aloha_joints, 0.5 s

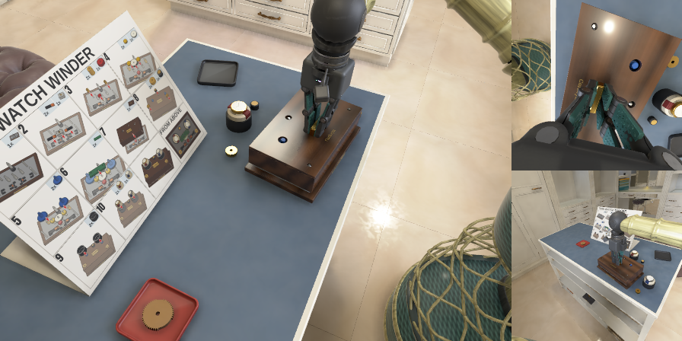R joints 121 40 79 110 115 91 7, 650 -99 95, 0 1 -100, 87 -49 0, 12. Torso joints 406. Base. Camera 768 518 653, 0 -65 -76, -100 -4 3
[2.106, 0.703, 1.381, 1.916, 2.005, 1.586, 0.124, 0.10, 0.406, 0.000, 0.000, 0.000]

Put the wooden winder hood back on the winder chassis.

[2.097, 0.705, 1.371, 1.929, 1.992, 1.570, 0.130, 0.00, 0.406, 0.000, 0.000, 0.000]
